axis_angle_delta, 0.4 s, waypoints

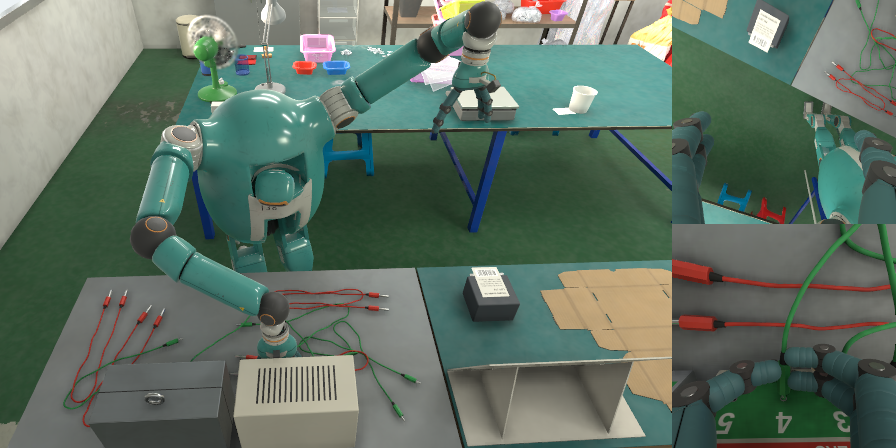R 564 -184 38, 8 -2 -100, 35 94 1, 2, tips 0 -11 129, 12 8 129, -12 10 131. L 397 382 522, 0 0 -100, 0 -100 0, 126, tips 0 75 145, 12 -74 147, -12 -74 147. Base. Camera 1158 -351 1052, -67 35 -65, 45 89 2

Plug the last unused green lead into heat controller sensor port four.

right position: 1.8 -0.8 0.1; rotation: -0.10 -0.99 0.02 0.3; gripper: 0.0; thumb: 0.0 2.4 -2.0; index: 0.0 -1.9 -1.3; middle: 0.0 -2.3 -1.5
left position: 0.0 0.0 0.0
base: 0.0 0.0 0.0
